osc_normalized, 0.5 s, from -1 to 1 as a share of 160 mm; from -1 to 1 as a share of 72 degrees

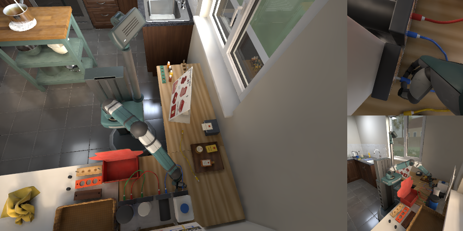R 625 436 797, 45 67 -59, -20 -57 -80, 3, tips 16 32 106, 19 55 108, 7 45 63. Base. Camera 640 281 2037, -43 12 -89, 15 99 6

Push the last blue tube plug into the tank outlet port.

[0.004, 0.002, 0.002, 0.000, 0.000, 0.000, 1.00, 0.006, 0.021, -0.009, 0.002, -0.021, -0.013, 0.000, 0.000, 0.000, 0.000, 0.000, 0.000]
